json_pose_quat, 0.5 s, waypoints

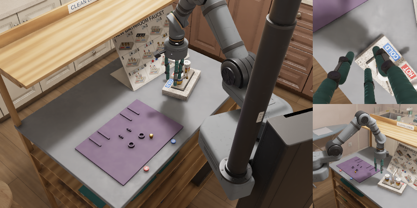R 574 100 137, 0 0 -100, 68 74 0, 46. Base. Camera -472 540 1072, 68 -23 -70, -32 -95 0
{"arm": {"position": [0.574, 0.100, 0.137], "rotation": [0.001, 0.364, 0.931, 0.002], "gripper": 0.046}, "base": [0.000, 0.000, 0.000]}

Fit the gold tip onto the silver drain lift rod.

{"arm": {"position": [0.429, 0.228, 0.106], "rotation": [-0.001, 0.361, 0.932, 0.002], "gripper": 0.024}}
